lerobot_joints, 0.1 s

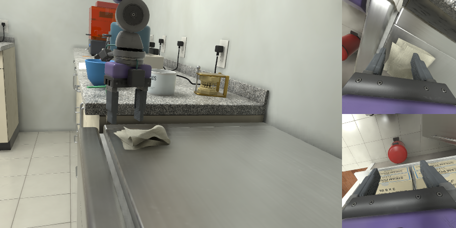R joints -36 39 -2 79 -16 74 40, 451 53 1071, 0 0 -100, 0 100 0, 94. L joints 65 3 -20 128 -1 29 -66, 63 504 898, 0 0 -100, -30 95 -1, 59. Torso joints 204. Camera 673 379 1082, -90 35 -26, 34 94 10
{"right_j1.pos": -35.7, "right_j2.pos": 38.7, "right_j3.pos": -2.5, "right_j4.pos": 79.3, "right_j5.pos": -15.7, "right_j6.pos": 74.0, "right_j7.pos": 39.5, "right_grip.pos": 100, "left_j1.pos": 64.5, "left_j2.pos": 3.4, "left_j3.pos": -19.9, "left_j4.pos": 128.2, "left_j5.pos": -1.2, "left_j6.pos": 28.9, "left_j7.pos": -65.7, "left_grip.pos": 63, "t1.pos": 204.2}

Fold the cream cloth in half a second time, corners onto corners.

{"right_j1.pos": -35.7, "right_j2.pos": 38.8, "right_j3.pos": -2.5, "right_j4.pos": 79.2, "right_j5.pos": -15.7, "right_j6.pos": 74.0, "right_j7.pos": 39.5, "right_grip.pos": 100, "left_j1.pos": 65.2, "left_j2.pos": 4.8, "left_j3.pos": -20.1, "left_j4.pos": 130.4, "left_j5.pos": 0.0, "left_j6.pos": 25.6, "left_j7.pos": -68.0, "left_grip.pos": 37, "t1.pos": 204.2}
